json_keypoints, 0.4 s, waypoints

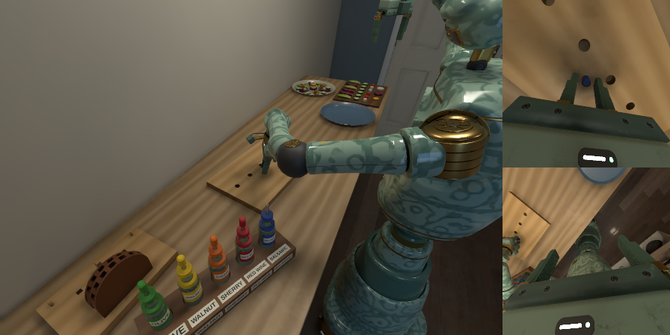R 310 -302 461, 0 0 -100, -56 -83 0, 110. L 551 150 44, 17 13 -98, 59 -81 0, 30. Base. Camera 131 814 653, 47 -64 -61, -82 -58 -2
{"right": {"points": [309.9, -302.7, 581.2, 346.4, -248.6, 461.3, 273.6, -356.3, 461.0]}, "left": {"points": [530.9, 134.5, 161.4, 565.8, 129.7, 44.0, 536.0, 170.1, 44.2]}, "base": [0.0, 0.0, 0.000]}

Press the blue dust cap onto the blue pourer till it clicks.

{"right": {"points": [309.7, -302.5, 581.3, 346.2, -248.4, 461.4, 273.4, -356.1, 461.1]}, "left": {"points": [530.7, 134.4, 157.4, 564.6, 131.7, 40.0, 537.5, 168.4, 40.2]}, "base": [-0.1, 0.1, 0.000]}
